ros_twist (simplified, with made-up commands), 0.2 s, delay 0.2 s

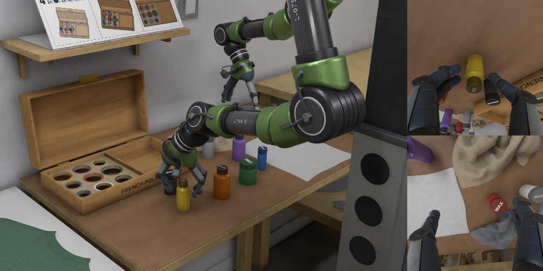R 600 -221 945, 0 0 -100, 100 0 0, 126, tips 0 -75 146, 12 74 147, -12 74 147. L 350 223 880, 16 -20 -97, 77 64 0, 49, tips 0 33 145, 12 -33 146, -12 -33 146. Base. Camera -589 949 1527, 70 -60 -39, -64 -77 1

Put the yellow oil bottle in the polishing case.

right_twist: {linear: {x: 0.000, y: 0.000, z: 0.000}, angular: {x: 0.00, y: 0.00, z: 0.00}}
right_gripper: {position: 0.126}
right_thumb: {thumb_x: 0.000, thumb_y: 0.000, thumb_z: 0.000}
right_index: {index_x: 0.000, index_y: 0.000, index_z: 0.000}
right_middle: {middle_x: 0.000, middle_y: 0.000, middle_z: 0.000}
left_twist: {linear: {x: 0.000, y: 0.000, z: 0.000}, angular: {x: 0.00, y: 0.00, z: 0.00}}
left_gripper: {position: 0.042}
left_thumb: {thumb_x: 0.000, thumb_y: -0.013, thumb_z: 0.000}
left_index: {index_x: 0.000, index_y: 0.013, index_z: 0.000}
left_middle: {middle_x: 0.000, middle_y: 0.013, middle_z: 0.000}
cmd_vel: {linear: {x: 0.000, y: 0.000}, angular: {z: 0.00}}
